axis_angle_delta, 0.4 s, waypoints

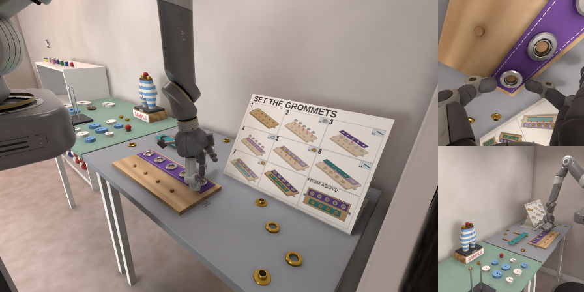R 465 -41 35, 12 -11 -99, 74 67 2, 46, tips 0 -36 157, 30 121 160, 0 34 160, -30 120 160. Camera 108 -553 435, 59 70 -41, 77 -64 1

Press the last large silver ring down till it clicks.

position: 0.1 -0.1 0.4; rotation: 0.67 0.74 -0.01 8.7; gripper: 4.6; thumb: 0.0 0.0 0.0; index: 0.0 0.3 -0.3; middle: 0.0 0.0 0.0; ring: 0.0 0.4 -0.3
